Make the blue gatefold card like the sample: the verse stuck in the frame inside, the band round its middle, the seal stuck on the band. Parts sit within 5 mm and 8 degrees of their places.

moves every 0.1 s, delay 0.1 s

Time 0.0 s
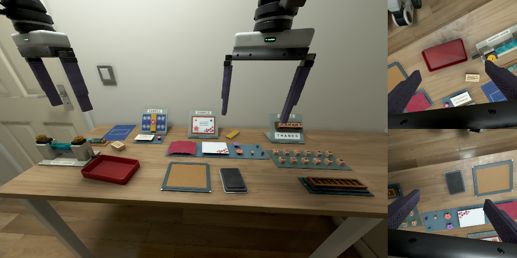C528 R536533327500600500406500535128e555493260 L409531340500600500406500535128e397486270 E521528

hold
R500498500e500498500 L500498500
R500492500e500491500 L500491500e500491500
R500484500e500484500 L500483500e500483500
R500477500e498481501 L500478500e501479500
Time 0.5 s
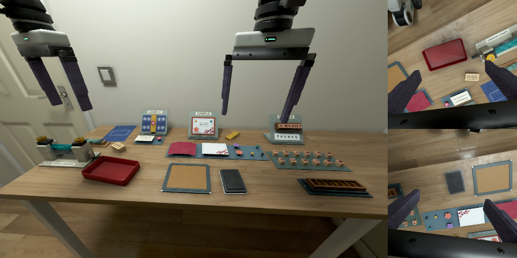C528 R536532327500600500406500535128e555494260 L409530340500600500406500535128e397487270 E521528

R500473500e494483503 L500474500e502478501
R500477500e497482502 L500477500e501479501
R500481500e500480500 L500480500e500480500
R500481500e501480500 L500482500e499481500
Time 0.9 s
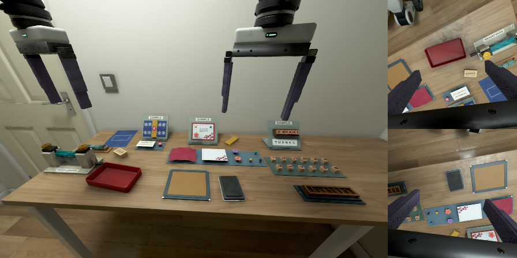C528 R536531327500600500406500535128e553495261 L409529340500600500406500535128e398487270 E521528

R500480500e500480500 L500481500e499480500
R500482500e501479499 L500482500e499480499
R500487500e505477497 L500486500e497482499
R500494500e505486498 Le497490499
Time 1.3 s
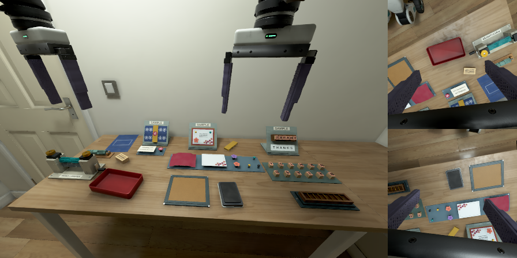C528 R536532327500600500406500535128e554495260 L410530340500600500406500535128e398487270 E521528

hold
hold
hold
R500499500
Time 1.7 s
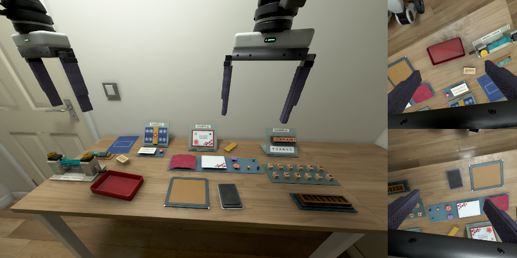C528 R536533327500600500406500535128e555493260 L409531340500600500406500535128e397486270 E521528

hold
L499500500
L497500499
L495500498501500499500
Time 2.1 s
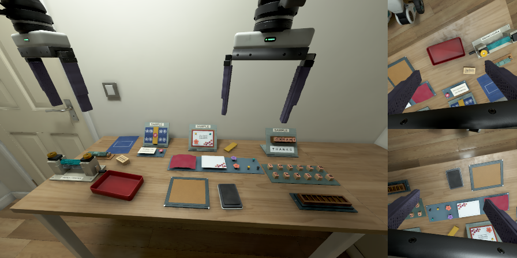C528 R536533327500600500406500535128e555493260 L409531340500600500406500535128e397486270 E521528

L492501498501500498500
L490503497502500498500
L488504496502500497500e490504490
L486505496502500497500e489505489
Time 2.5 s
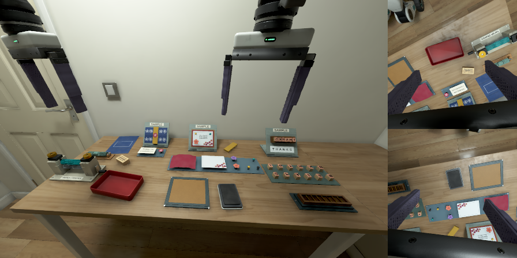C528 R536533327500600500406500535128e555493260 L405532339503600503406502535128e393488267 E521528

L485506495502501497500e486508489
L484508495503501496500e484511488
L484510495503501495500e484513487
L484513494503502495500e483516488
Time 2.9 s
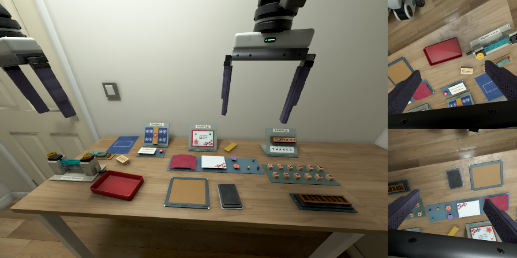C528 R536533327500600500406500535128e555493260 L399535337509599507407506536128e387491262 E521528

L486516495503503495500e482518488
L489518496504504494500e481520489
L492520497504505493500e481523490
L495522498504506493500
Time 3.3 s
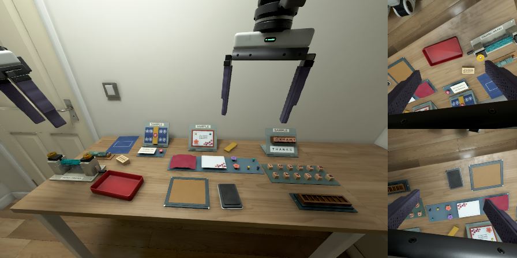C528 R536533327500600500406500535128e555493260 L393542335519598512410512542128e379500256 E521528

L500523500504507493500
L505524502505509493500
L511524505506510493500e486531499
L517524506506511493500e488532503
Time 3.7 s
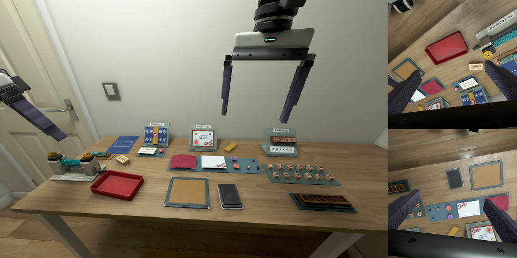C528 R536533327500600500406500535128e555493260 L394553335531594516418518554128e372512253 E521528

L523522508506513494500e491531508
L529519510507515495500e493532511
L534517511509516495500e495531513
L538515510509518496500e498528516
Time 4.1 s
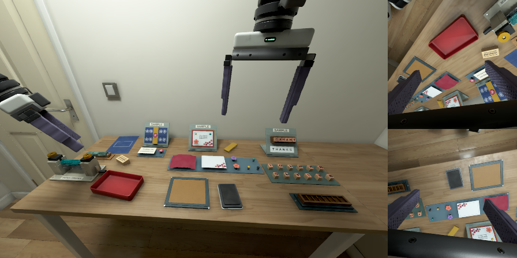C528 R536533327500600500406500535128e555493260 L405562339543588518433518572128e367526256 E521528

L542512509509520498500e501525521
L544510507509521500500e504522526
L545507505510522502500e506517527
L546504503511523504500e509513529
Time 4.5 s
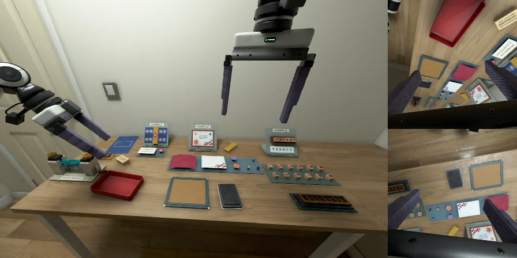C528 R536533327500600500406500535128e555493260 L424568343550585515459508591128e368538265 E521528

L547502500510524506500e512510531
Re500499500 L546501497509524507500e515504532
L544499494510523508500e517498530
Re499500500 L542497491511524510500e518491529
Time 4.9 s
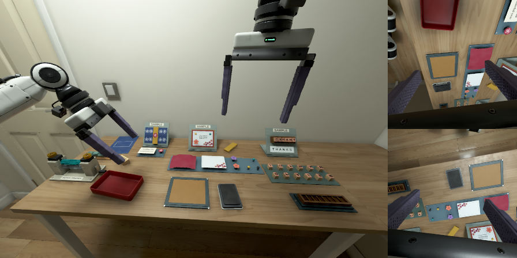C528 R536533327500600500406500535128e555493260 L444569343547588510494491599128e373542279 E521528

L537498490509523512500e519486527
L530498489509521513500e521481525
L524499488509519515500e520479521
L518498488509517516500e519476517
